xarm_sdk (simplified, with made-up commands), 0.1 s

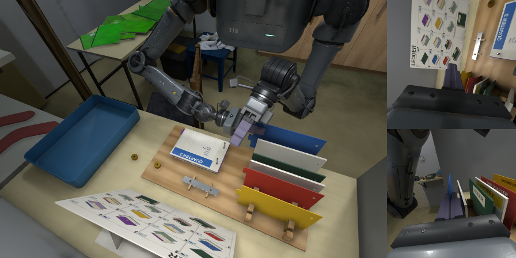R 353 131 173, 0 100 0, 100 0 0, 5. L 495 79 260, 72 -25 -65, -67 0 -74, 0. Base. Camera 817 141 704, -55 -33 -77, -43 90 -7
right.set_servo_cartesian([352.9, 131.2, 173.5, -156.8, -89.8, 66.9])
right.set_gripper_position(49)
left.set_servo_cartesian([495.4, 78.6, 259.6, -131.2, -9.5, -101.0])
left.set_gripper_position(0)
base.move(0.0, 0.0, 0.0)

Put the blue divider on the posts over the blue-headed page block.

right.set_servo_cartesian([353.1, 88.8, 186.7, -90.0, -87.7, 0.3])
right.set_gripper_position(0)
left.set_servo_cartesian([495.3, 78.3, 259.4, -131.3, -9.5, -100.9])
left.set_gripper_position(1)
